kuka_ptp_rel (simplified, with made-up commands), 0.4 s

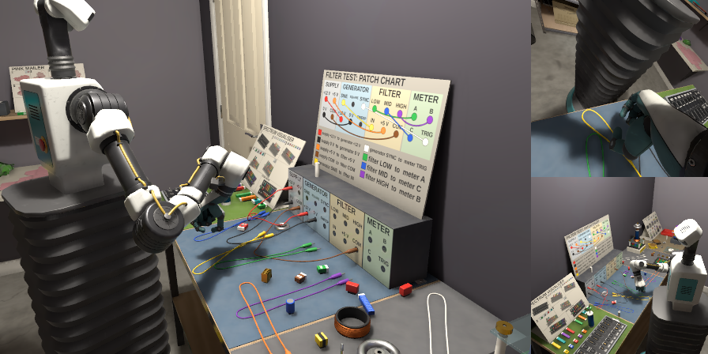R joints -9 45 131 81 -112 -72, 229 -284 99, -7 -16 -98, -44 89 -11, 11, tips 17 29 106, 17 65 108, 6 43 74, -10 41 66, -21 39 59. Torso joints 446. Base. Camera -383 -1208 637, 64 70 -32, 73 -69 -3

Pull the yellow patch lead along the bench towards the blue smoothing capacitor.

PTP_REL {A1 -0.64, A2 1.56, A3 -0.39, A4 0.82, A5 1.65, A6 -0.73}
GRIP(11.1)
SET_base({forward 0.4, left 1.0, turn_left 0.08})
